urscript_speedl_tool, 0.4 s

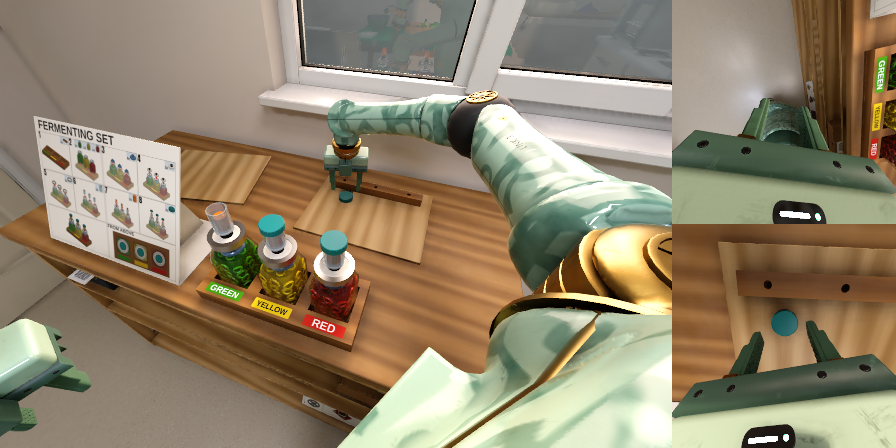R 28 459 613, 2 99 14, 100 -1 -9, 60. L -321 351 70, -12 98 12, 71 0 71, 40. Base. Head -40 45. Camera 519, 0 71 71, 100 0 0

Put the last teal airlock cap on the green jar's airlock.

speedl(in_tool([-0.003, 0.000, 0.087, 0.00, 0.00, 0.00]), a=5) # right
rq_move(116) # right
speedl(in_tool([0.000, 0.000, 0.000, 0.00, 0.00, 0.00]), a=5) # left
rq_move(162) # left
set_base([0.000, 0.000, 0.000])
set_head([0.00, 0.00])
